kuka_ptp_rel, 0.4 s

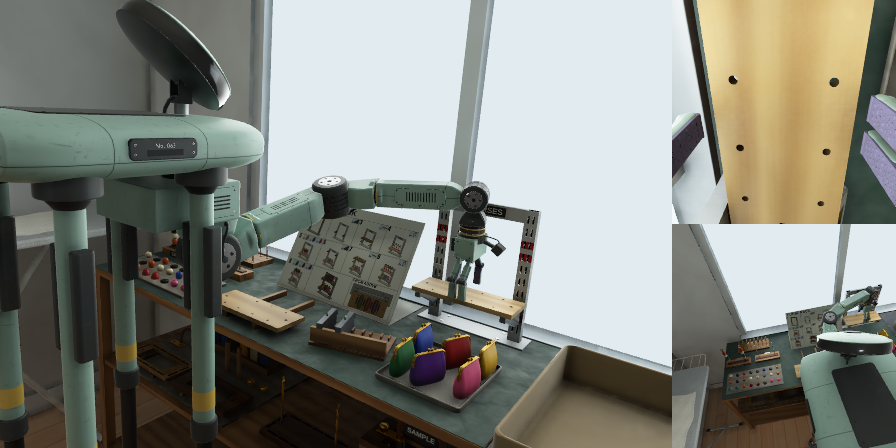R joints 6 107 93 65 79 93 19, 730 -405 911, 9 -1 -100, -100 1 -9, 110. Torso joints 598. Base. Camera -483 -876 1354, 78 58 -23, 61 -79 6

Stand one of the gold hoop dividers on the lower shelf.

PTP_REL {A1 -6.45, A2 4.42, A3 -4.12, A4 8.30, A5 -3.55, A6 2.72, A7 -2.84}
GRIP(70.0)
